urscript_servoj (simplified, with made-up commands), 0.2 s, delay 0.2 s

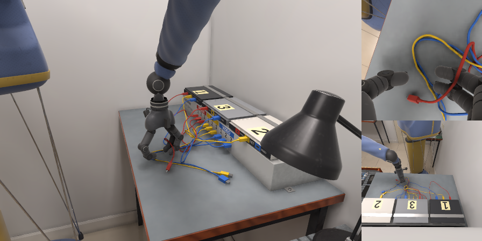R joints 83 78 -121 133 -61 -26 144, 391 -440 27, 0 0 -100, 100 -9 0, 43, tips 0 -34 159, 15 32 161, -15 32 160. Torso joints 863. Camera -112 -1038 464, 66 66 -36, 70 -71 -1
servoj([1.4536, 1.3579, -2.1201, 2.3161, -1.0704, -0.4533, 2.5075])
rq_move(183)
set_thumb([0.000, -0.034, 0.159])
set_index([0.015, 0.032, 0.161])
set_middle([-0.015, 0.032, 0.160])
set_torso([0.863])

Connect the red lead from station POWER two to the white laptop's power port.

servoj([1.4356, 1.3469, -2.1084, 2.2919, -1.0547, -0.4527, 2.8186])
rq_move(181)
